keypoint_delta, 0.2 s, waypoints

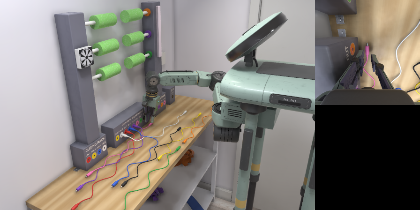R -64 705 1421, -10 99 8, 87 12 -48, 19. Base. Camera 753, -1 40 92, 100 3 0

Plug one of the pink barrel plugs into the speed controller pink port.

R497519501500500501500500501
